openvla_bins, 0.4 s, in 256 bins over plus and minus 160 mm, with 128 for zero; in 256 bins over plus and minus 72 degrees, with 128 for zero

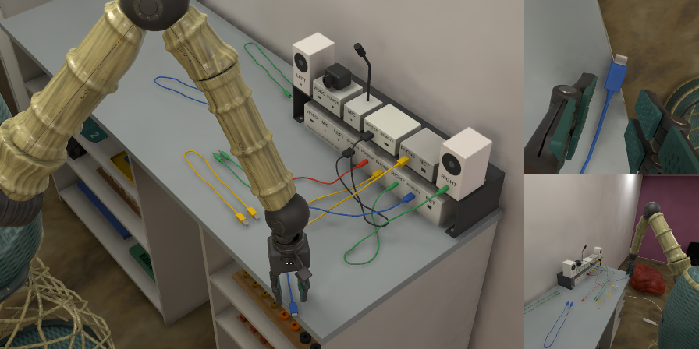R 59 245 1650, 5 73 68, -99 11 -5, 38. Base. Camera 2202, -4 -73 -68

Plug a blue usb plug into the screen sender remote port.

131 140 139 129 129 127 58 128 128 128
